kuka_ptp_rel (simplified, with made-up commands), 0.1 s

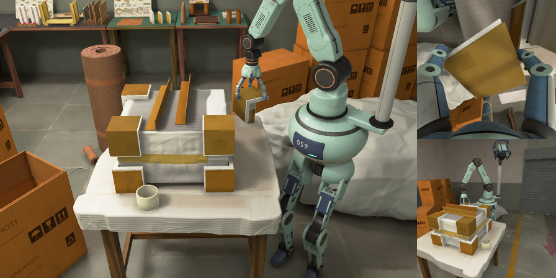R joints 85 22 129 10 29 -15, 24 -373 96, 0 0 -100, 18 -98 0, 129, tips 0 -80 147, 56 32 149, -63 37 147. Torso joints 313. Base. Camera 1307 652 884, -59 -60 -54, -71 70 -1

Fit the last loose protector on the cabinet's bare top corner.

PTP_REL {A1 0.77, A2 -0.93, A3 -1.18, A4 -0.30, A5 2.00, A6 5.86}
GRIP(113.8)
